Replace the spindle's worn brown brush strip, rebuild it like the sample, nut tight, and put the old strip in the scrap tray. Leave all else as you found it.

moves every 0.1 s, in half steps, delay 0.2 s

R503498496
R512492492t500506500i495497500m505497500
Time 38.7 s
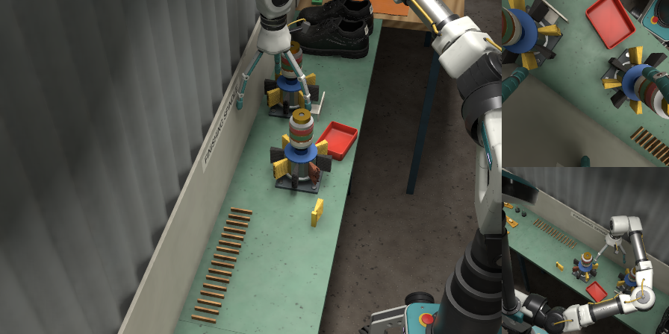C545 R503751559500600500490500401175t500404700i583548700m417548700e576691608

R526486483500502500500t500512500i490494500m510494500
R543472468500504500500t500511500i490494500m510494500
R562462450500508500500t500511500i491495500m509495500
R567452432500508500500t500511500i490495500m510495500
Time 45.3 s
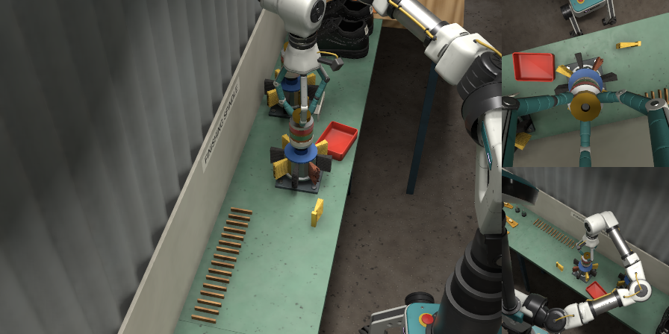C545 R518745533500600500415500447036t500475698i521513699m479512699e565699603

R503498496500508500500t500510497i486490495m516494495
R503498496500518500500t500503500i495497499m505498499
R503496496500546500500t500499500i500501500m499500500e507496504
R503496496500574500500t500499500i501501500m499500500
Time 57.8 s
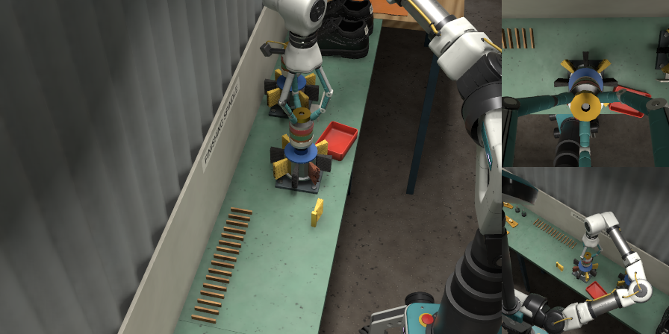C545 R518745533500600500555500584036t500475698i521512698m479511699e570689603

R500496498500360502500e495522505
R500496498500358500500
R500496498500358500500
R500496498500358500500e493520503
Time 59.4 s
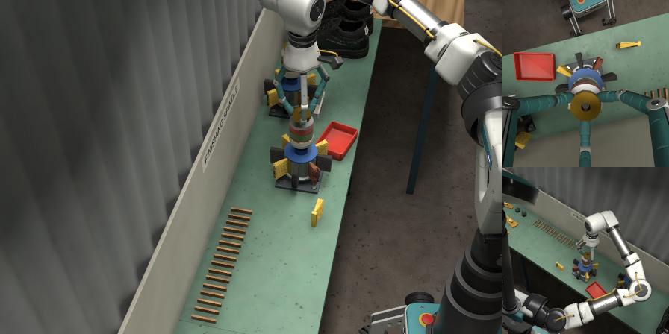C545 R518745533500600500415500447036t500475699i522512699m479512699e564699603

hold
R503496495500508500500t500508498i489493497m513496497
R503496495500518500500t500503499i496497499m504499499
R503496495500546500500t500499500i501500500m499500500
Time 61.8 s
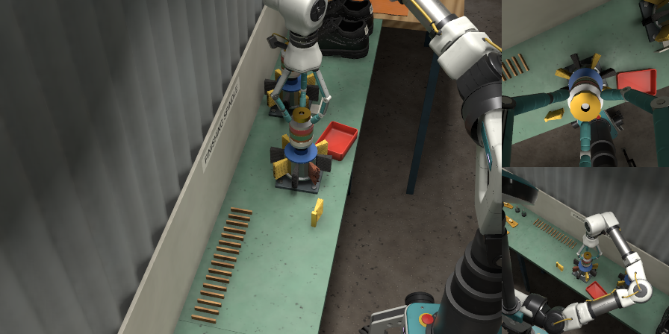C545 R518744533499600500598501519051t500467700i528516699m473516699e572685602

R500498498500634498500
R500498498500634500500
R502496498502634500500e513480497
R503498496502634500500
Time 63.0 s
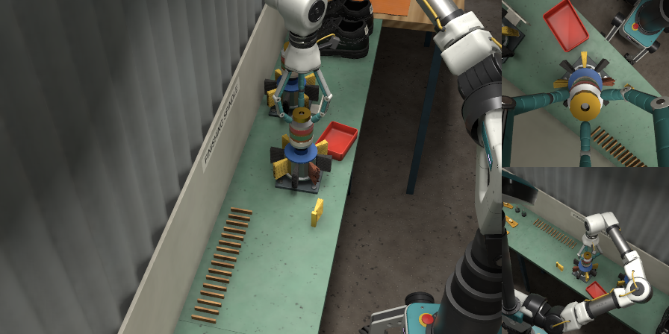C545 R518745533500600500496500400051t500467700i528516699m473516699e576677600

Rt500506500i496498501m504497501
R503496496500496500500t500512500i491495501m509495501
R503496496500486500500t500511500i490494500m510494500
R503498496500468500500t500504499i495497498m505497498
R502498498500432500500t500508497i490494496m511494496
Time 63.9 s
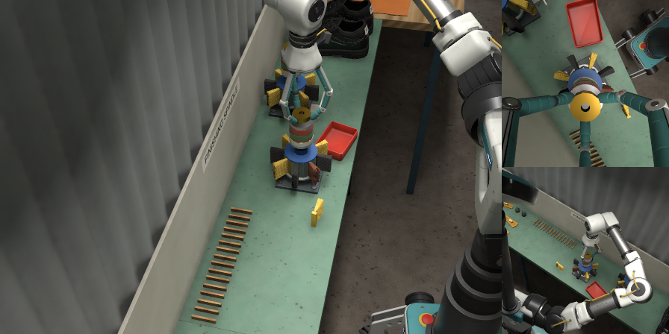C545 R518745533500600500548500412036t500476699i521514699m478513699e574679601

R503496496500360502500
R502496498500360502500
R502496498500360500500
R502496498500360500500e492524507
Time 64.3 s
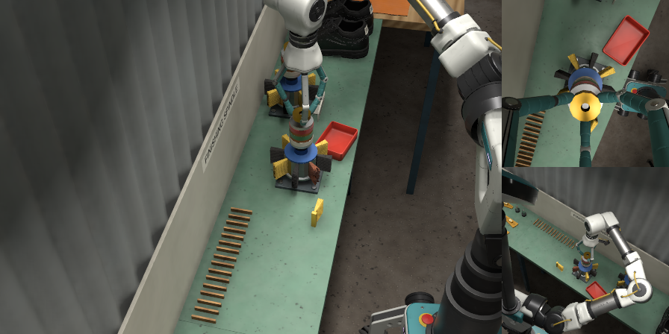C545 R518744533500600500594500465036t500476699i521513699m479512699e573682602

R502496498500360502500
R502496498500358502500
R500496498500358502500e494522507
R501496496500358500500
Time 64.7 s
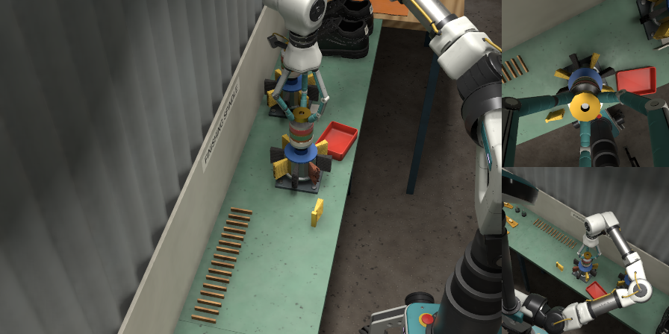C545 R518744533500600500584500554036t500476699i521513699m478512699e571688603

R501496496500360500500i486488494
R501496496500360500500e491524504
R501496496500360500500
R503496496500358500500e495520505
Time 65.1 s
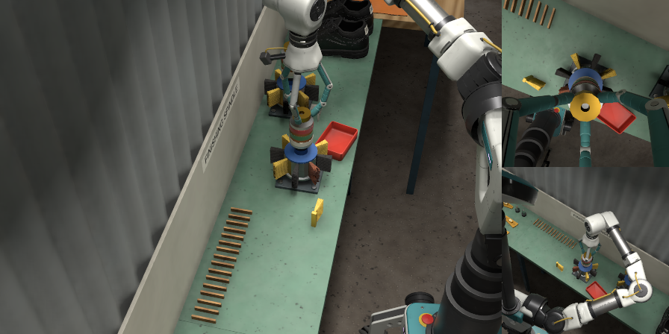C545 R518744533500600500527500596036t500476699i521513699m478512699e569690603

R503496496498358500500
R503496496498358500500e499516506
R501496496500360500500
R501496496500360502500
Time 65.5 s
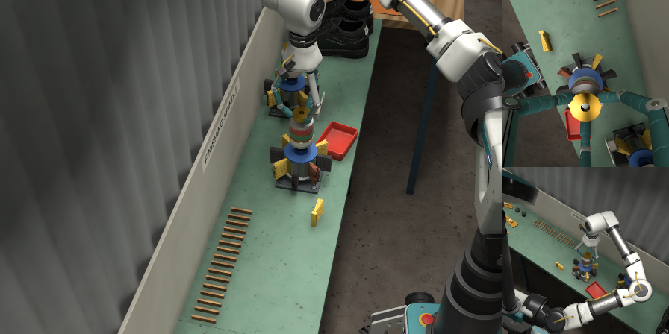C545 R518744533501600500439501579036t500476699i521513699m479513699e567694603

R503496496500360502500i486487495
R503496496500358500500e495522505
R503496496500362500500
R503496496500380500500
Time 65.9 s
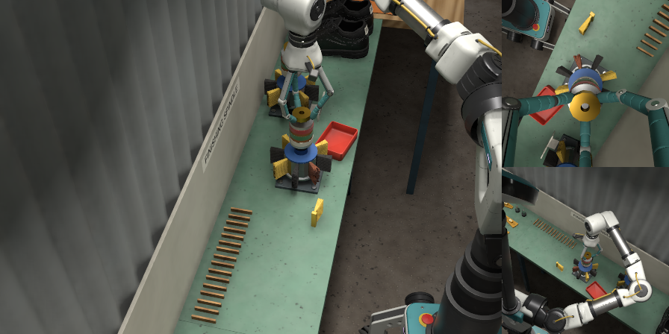C545 R518744533500600500400500508036t500476699i522512699m479512699e566697603

R503496496500406500500
R503496496500442500500
hold
hold
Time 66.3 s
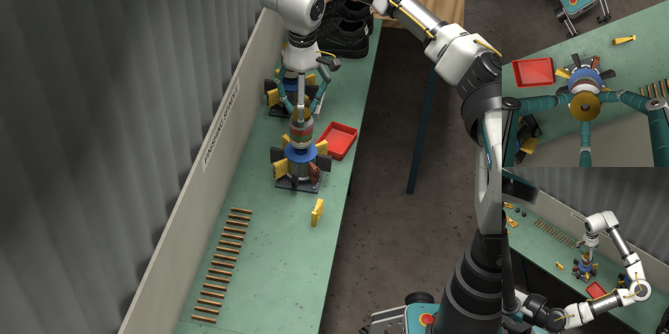C545 R518744533500600500413500450036t500475699i522512699m479512699e564699603

hold
Rm515490495
Rt500510497i489490496m512492496
R503496496500506500500t500503499i496497499m504497499e509496506
R503496496500516500500t500499500i501500500m500501500
R503496496500544500500t500499500i501501500m499501500
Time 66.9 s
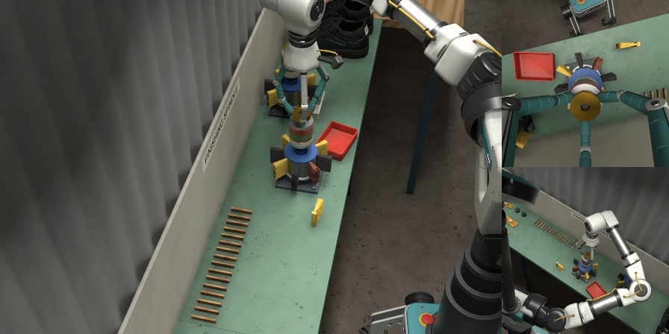C545 R518744533500600500415500447037t500475699i522512699m479512699e564699603

R503496496500574500500t500499500i501501500m499500500
R502498498500604500500t500498500i502501500m498500500
R502498498500620500500t500495500i505503500m495501500e511490504
R502498498500630498500t500495500
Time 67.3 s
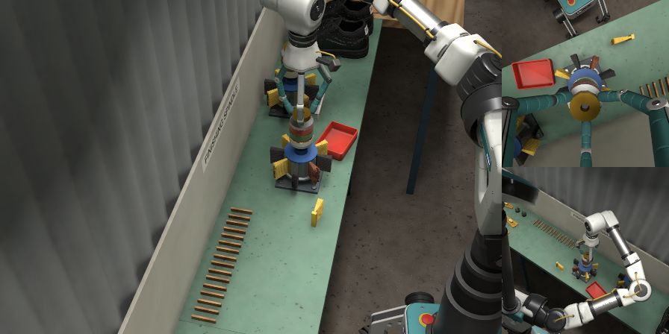C545 R518744533500600500404500474042t500473699i523513699m476514700e565698603

R502498498500632498500t500497500e515482505
R503498496500634500500
R501498496502634500500
R503498496502634500500
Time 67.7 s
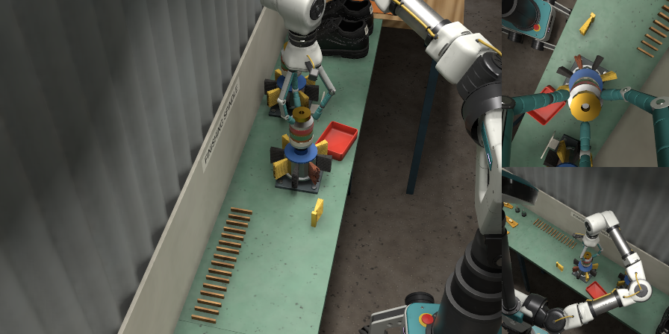C545 R518744533501600499412501547052t500468699i528516699m472516700e567695603

R500498498500634500500e515486505
R502496498500634500500
R502496498500634500500
R503496496500634500500e514484503
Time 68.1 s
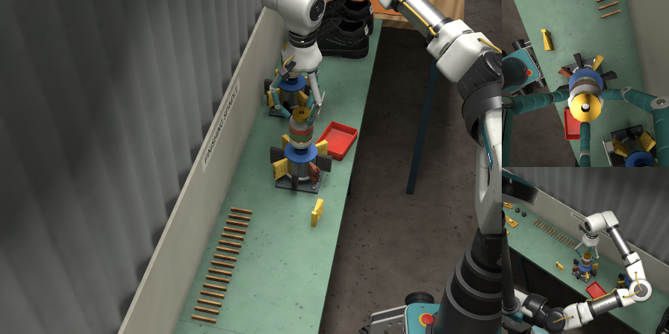C545 R518744533500600499471501596052t500468699i528516699m472516700e568692603

R501498496500634500500
R503498496502634500500
R502498498502632500500e512484501
R502498498500632500500
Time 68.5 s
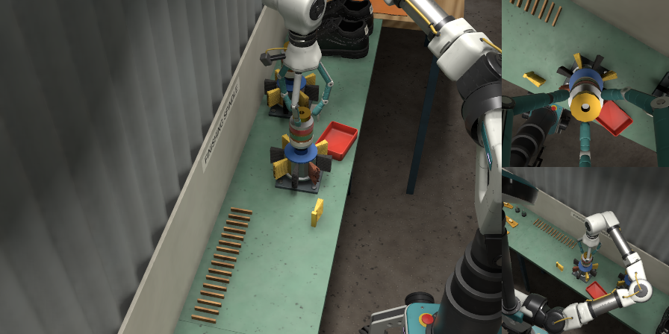C545 R518744533500600499547501588052t500468699i528516699m472516700e570689603

R502498498500634500500
R503496496500634500500e513480499
R503496496500634500500
R501496496500634500500
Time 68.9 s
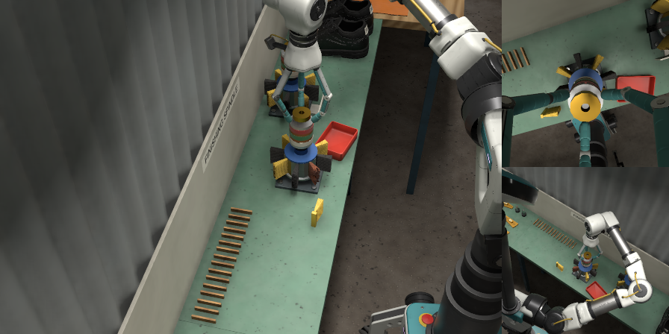C545 R518744533499600500596501529052t500468699i528516699m472516700e572686602

R503498496500634498500
R500500498500634498500e511480496
R500498498500634498500
R502496498502634500500
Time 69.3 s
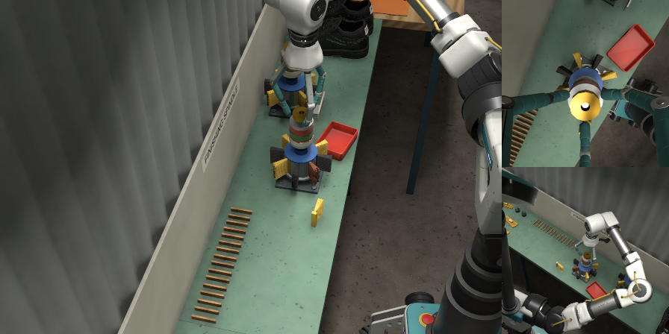C545 R518744533500600500588500452052t500468699i528516699m472516700e573682601

R503496496502630500500
R503498496500614500500e513482497
R501498496500592500500
R502498498500558500500
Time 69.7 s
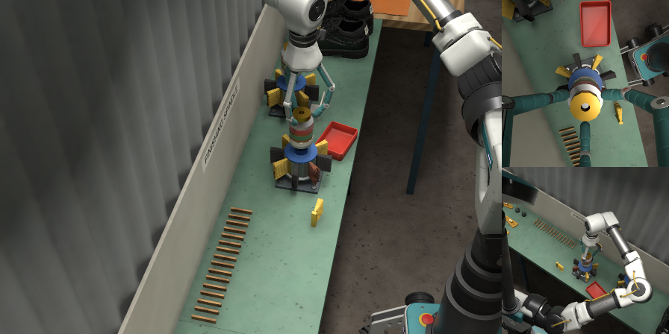C545 R518744533500600500529500404052t500468699i528516699m472516700e575678600

hold
hold
hold
hold
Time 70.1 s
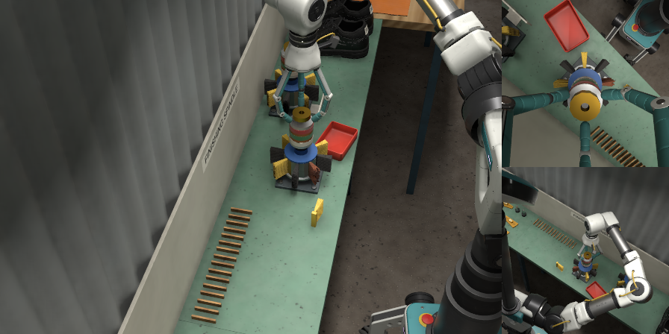C545 R518744533500600500496500400052t500468699i528516699m472516700e576676600

Rt500505500i496498500m505497499
R503498496500496500500t500510500i491495500m510495499
R503498496500486500500t500511500i490494500m510495500
R503498496500468500500t500502500i497498500m503499500
R500498498500432500500t500506498i492495497m509495497
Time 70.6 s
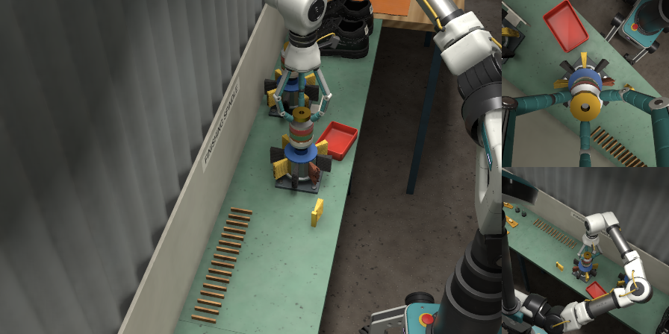C545 R518744533500600500497500400039t500474699i523513700m478513699e576677600

R501498496500396500500t500511496i486491494m516492494e494522511
R500498498500372500500t500513496i484491494m517491494
R503496496500362502500
R503496496500360502500e492526509
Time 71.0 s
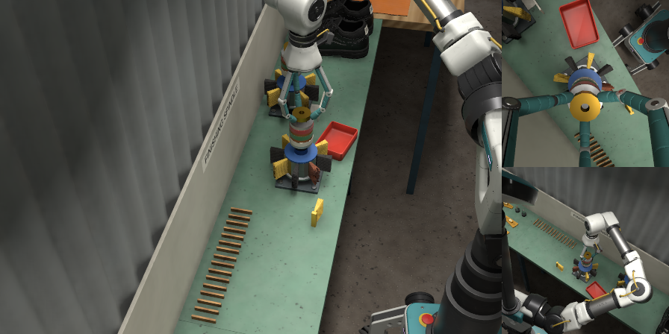C545 R518744533500600500529500404037t500475699i522512699m478512699e575679600

R503496496500360502500t500511497
R503496496500360500500
R503496496500360500500e492526509
R501496496500360500500
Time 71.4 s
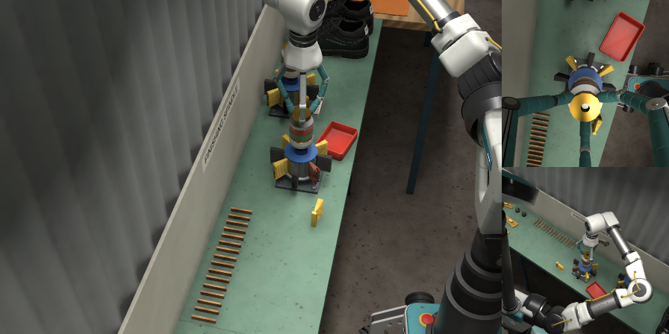C545 R518744533500600500594500465037t500475699i522512699m478512699e573684602

R503496496500358502500
R503496496500358502500e496524509
R503496496500358500500
R503496496500360500500
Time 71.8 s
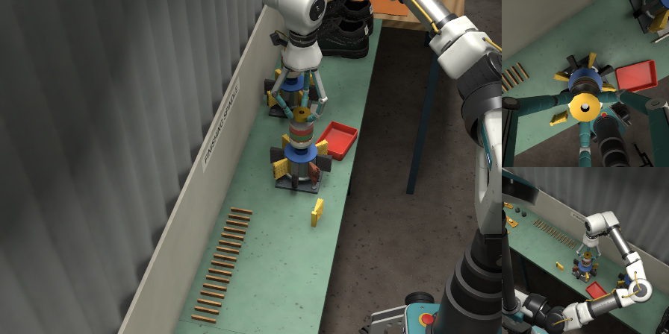C545 R518744533500600500589500545037t500475699i522512699m478512699e571688603

R503496496500360500500e493522505
R503496496500360500500
R503496496500360500500
R503496496500358500500e495520505
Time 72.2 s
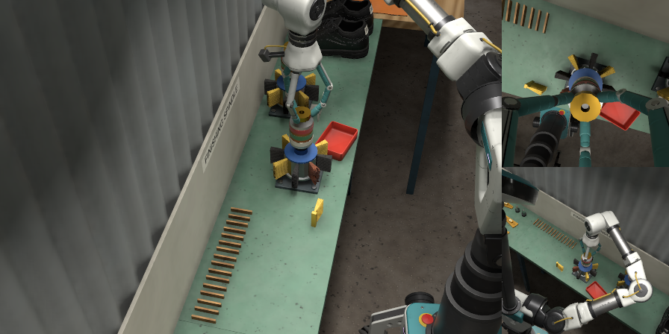C545 R518744533500600500527500596037t500475699i522512699m478512699e569690603

R502496498498358500500
R502496498498358500500
R502496498500360500500e496522507
R502496498500360502500
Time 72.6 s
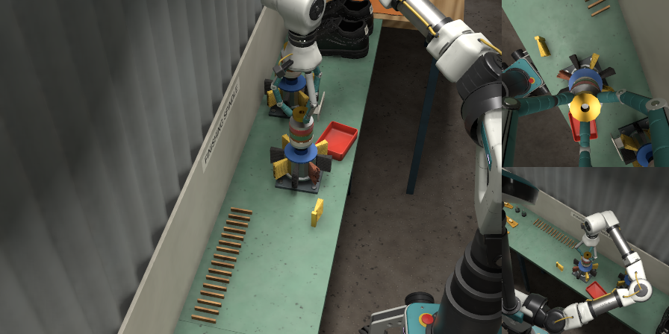C545 R518744533500600500456500590037t500475699i522512699m478512699e568693603

R503496496500360502500
R502494498500360500500e494516501
R502494498500362500500
R503494496500380500500
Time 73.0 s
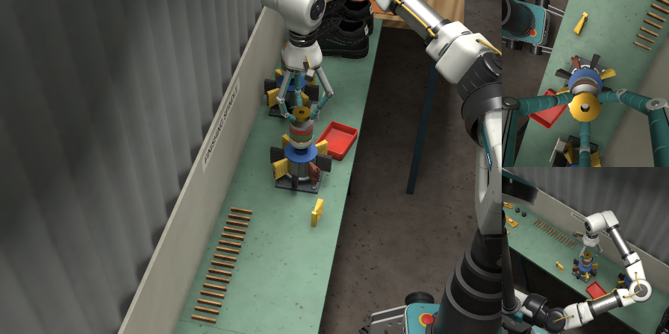C545 R518744533500600500402500519037t500475699i521512699m478512699e566697603

R503494496500406500500
R500496498500442500500
hold
R503496496
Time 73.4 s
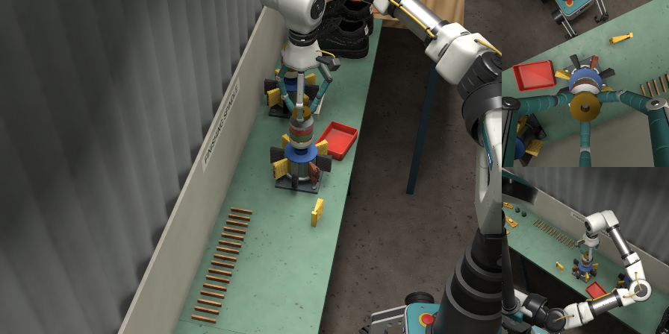C545 R518743533500600500411500454037t500475699i522512699m478512699e564699602

hold
Ri485493495m516490494
R503494496
R503478496
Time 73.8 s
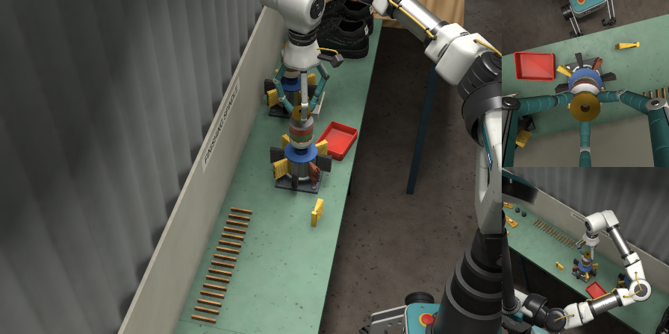C545 R518743533500600500415500447037t500475699i522512699m478512699e564699602

R503462495
R500458482500502500500
R497468465500504500500e486478481
R492496439500508500500
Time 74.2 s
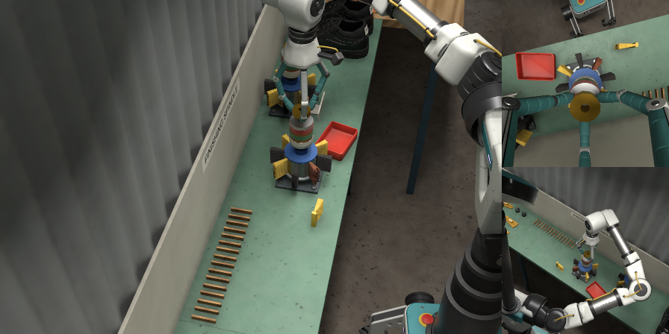C545 R518740532500600500415500447037t500475699i521512699m478512699e563697601

R491524418502512500500
R489548399500514500500
R489564389500514500500
R487570385500514500500e438514436
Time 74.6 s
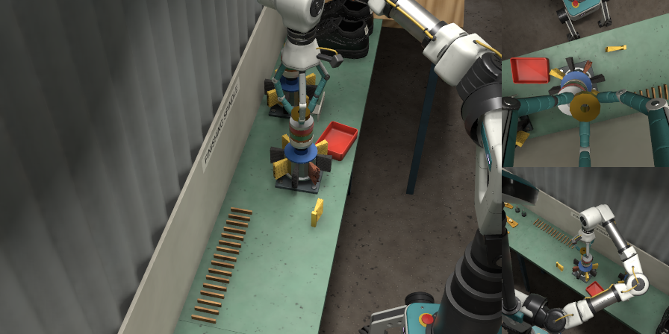C545 R517740522500600500412501452037t500475699i521512699m478512699e556695594

R487574385500516500500e439514432
R487572385500516502500e442514428
R489574385500516502500e441522422
R487574385498516502500e444524419
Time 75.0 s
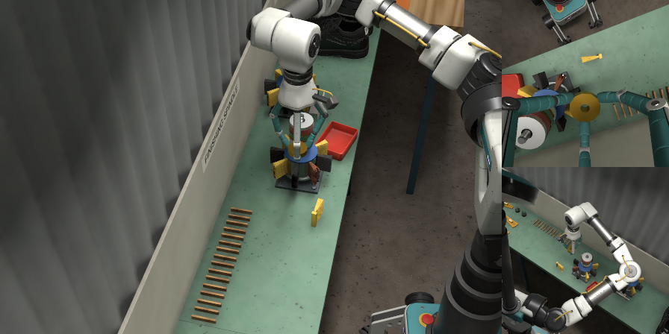C545 R514752503501600501408501460037t500475699i521512699m478512699e545697581

R487574385498516500500i486492496m518491494
R489574385498516502500
R487574387500516502500
R487572387500516502500
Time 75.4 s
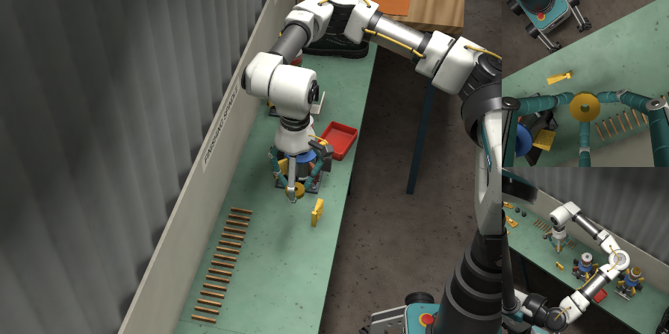C545 R512766484501600500405501469037t500475699i521512699m478512699e535701566

R489572387500516500500
R488572393500514500500
R490572404498514502500
R494566431498510502500i484493495m517490494
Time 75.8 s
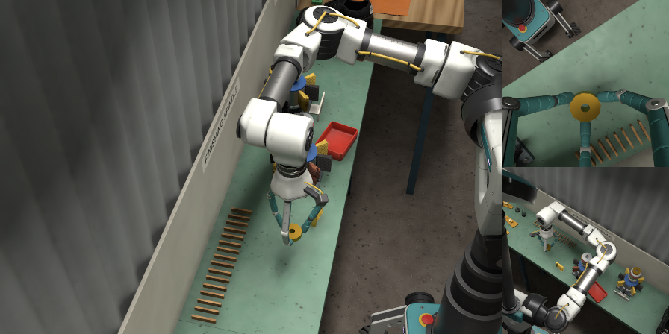C545 R510779465501600501402501478037t500476699i522512699m479512699e529707548

R498558459498508502500e491528465
R500542482
R501530494500502502500
R500516498
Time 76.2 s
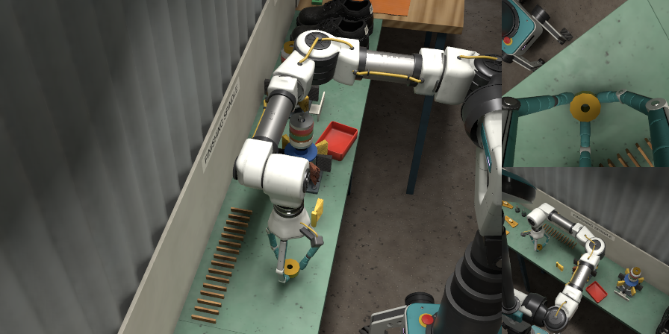C545 R508790454501600500401501484037t500476699i521513699m478512699e526712540

hold
hold
hold
Rt500508498i488494497m513492496
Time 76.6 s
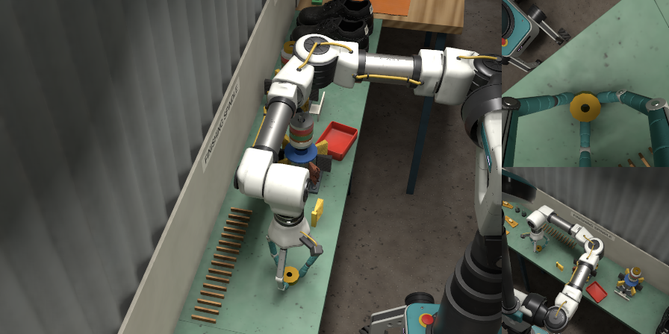C545 R508793453500600500401500484037t500476699i521513699m478512699e526713540

Rt500503499i496498499m504497499
Rt500499500i501500500m499500500
Rt500499500i501501500m499501500
R502498498t500498500i501501500m499501500
R502494498t500498500i502501500m499501500
R502478498t500495500i505503500m495503500
R502456500t500489500i510506500m490506500
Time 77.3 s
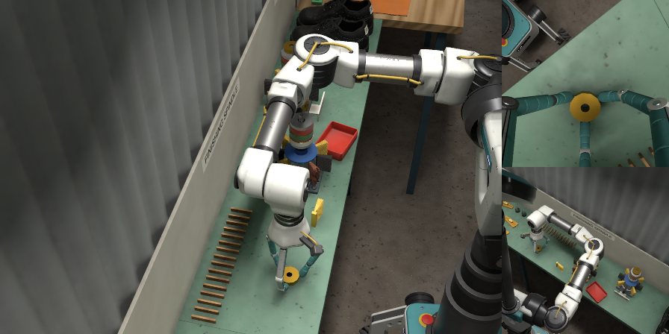C545 R508793453500600500401500484042t500472699i524514699m476513699e526713540

R501432516500504500500t500487500i511506500m489507500
R498416536500508500500
R497410565500512500500
R494410587500514500500t500499501
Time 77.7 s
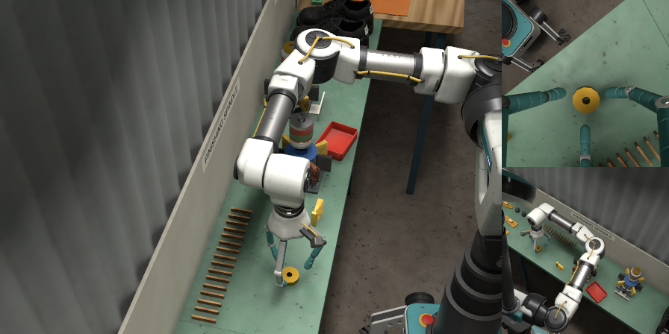C545 R508784456500600500401500486069t500459699i535520699m465520699e527708543

R495414603500514500500
R493418611500514500500
R497420612502514498500e543464595
R501422613502516498500
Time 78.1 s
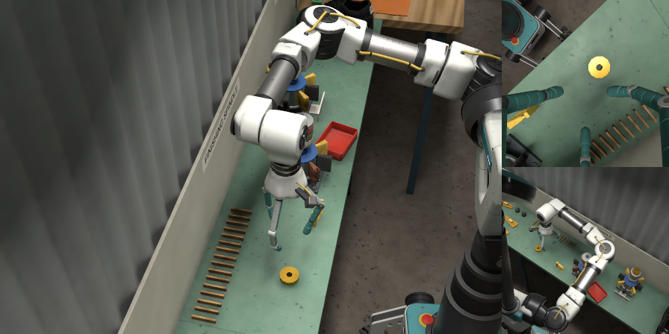C545 R507771470500600499400500493071t500458700i536521699m464521699e531703554

R505420611502516498500
R511422611502516500500
R515420612502514500500
R524422609502514500500
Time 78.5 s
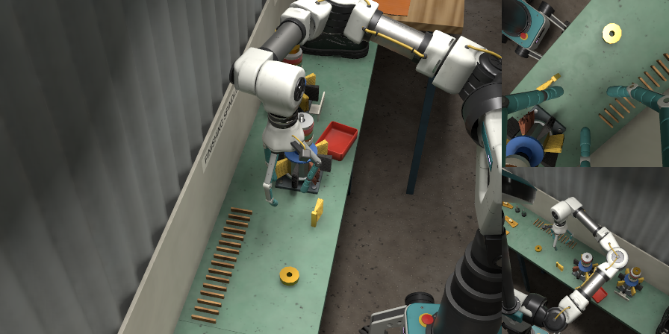C545 R506756492500600499400500504071t500458700i536521699m464521699e541696573

R530420609500514498500e565480579
R535424607500514498500e571480578
R538430608500514498500e580470574
R539444604502514498500e583476573
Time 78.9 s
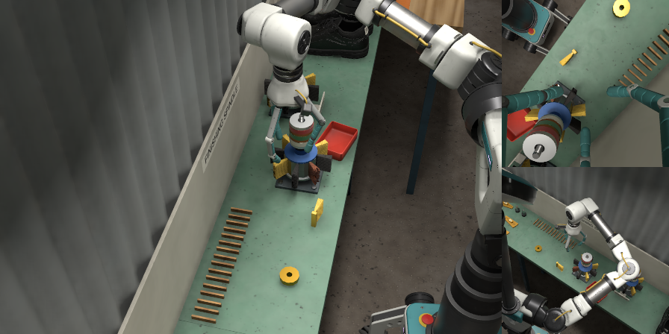C545 R511743511500600499401500512071t500458700i536521699m464521699e552692587

R536470591502512500500e573490562
R531500574502510500500e558512555
R522544552502510498500e540530545
R513576533502510498500e527542538
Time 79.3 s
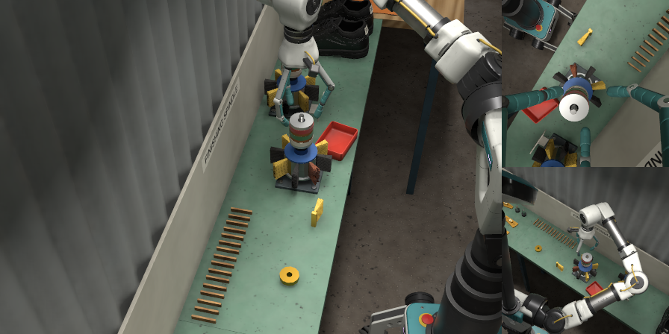C545 R517737528500600499402500519071t500458700i536521699m464521699e564689599

R507606514e516550532
R503620505e507554524
R502622498e504554521
R502610498e503546517
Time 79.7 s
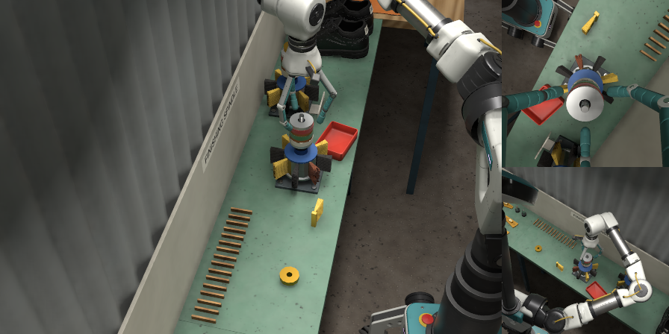C545 R518753533501600500403500523071t500458700i536521699m464521699e567697604

R503584496
R503558496
R503530496
hold
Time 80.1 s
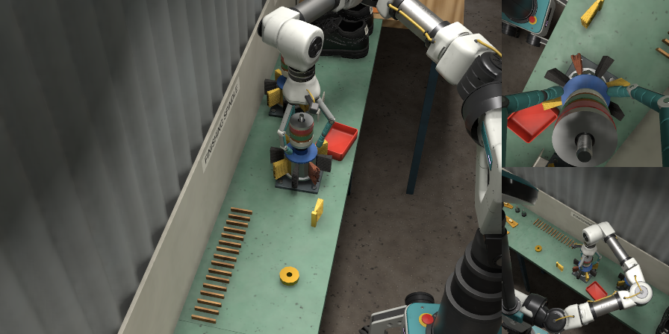C545 R518769533501600500403501523071t500458700i536521699m464521699e567703606

R502502498
hold
hold
Rt500506500i495497500m505497500
Rt500511500i491495500m509494500
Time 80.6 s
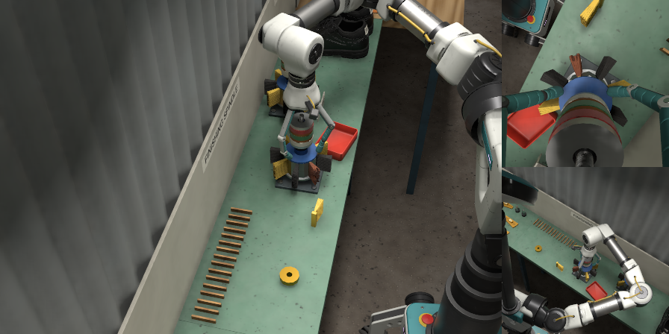C545 R518771533501600500403501523071t500458700i536521699m464521699e567704606

Rt500512500i490494500m510494500
Rt500513500i490494500m510494500
Rt500513500i490494500m510494500
Rt500512500i490494500m510494500
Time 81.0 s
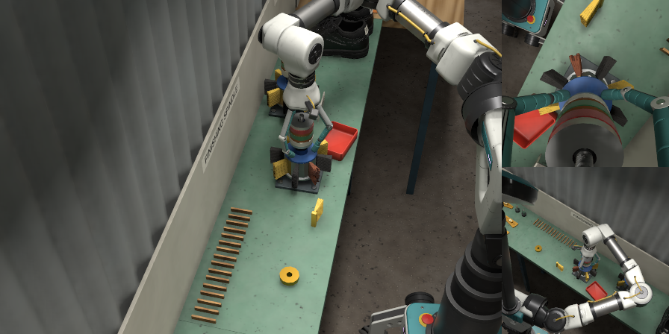C545 R518771533501600500403501523044t500473700i525514699m475514699e567704606

Rt500501499i496498500m504498500
Rt500504498i497498498m504498498
Rt500510496i490494496m510495496
Rt500515495i485492494m515492494
Rm514492495
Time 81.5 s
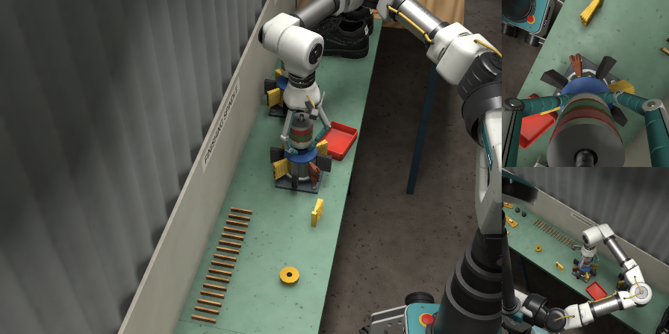C545 R518771533501600500403501523029t500479699i519510699m482510699e567704606

Rt500512496
Ri486492495
hold
R500490498
R500484498
R500474498
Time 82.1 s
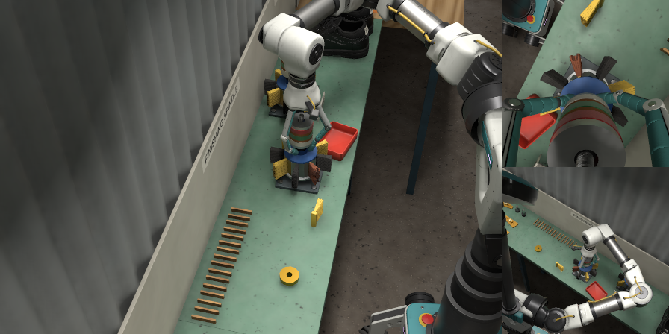C545 R518771533500600500403500523027t500480698i518510698m482510699e567704606

R501464496
R501460496
R501462496
R500472498
